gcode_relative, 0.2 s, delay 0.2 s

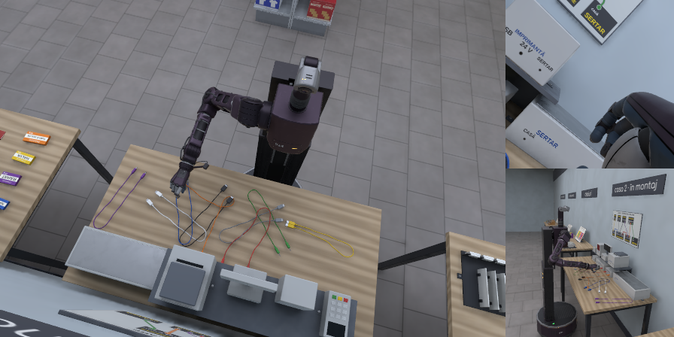R 348 -402 959, 60 -6 -80, 79 -9 60, 15, tips 14 20 90, 14 59 91, 5 36 63, -8 34 55, -18 33 50. Base. Camera 739 -65 2210, -43 -4 -90, -22 97 6

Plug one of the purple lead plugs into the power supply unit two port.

G91 G1 X-13.3 Y-25.0 Z-7.3 A6.2 B1.0 C-10.2 S15.0
